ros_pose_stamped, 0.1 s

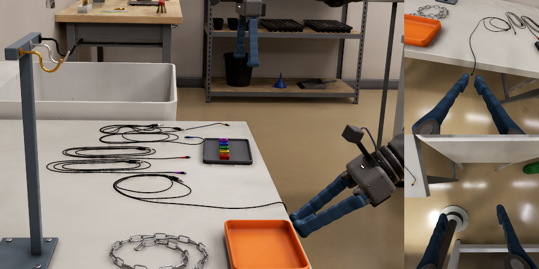R 570 -349 949, 0 0 -100, 11 -99 0, 124. L 591 356 783, 79 -4 -61, -5 -100 0, 15. Camera 876 1293 1231, -11 -95 -29, -99 11 2
right_pose: {position: {x: 0.5701, y: -0.3494, z: 0.9486}, orientation: {x: -0.999, y: -0.054, z: 0.000, w: 0.000}}
right_gripper: {position: 0.1240}
left_pose: {position: {x: 0.5914, y: 0.3563, z: 0.7832}, orientation: {x: 0.896, y: -0.023, z: 0.442, w: 0.012}}
left_gripper: {position: 0.0150}

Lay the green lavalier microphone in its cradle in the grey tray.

right_pose: {position: {x: 0.5702, y: -0.3495, z: 0.9485}, orientation: {x: -0.999, y: -0.054, z: 0.000, w: 0.000}}
left_pose: {position: {x: 0.5919, y: 0.3566, z: 0.7818}, orientation: {x: 0.891, y: -0.023, z: 0.454, w: 0.012}}
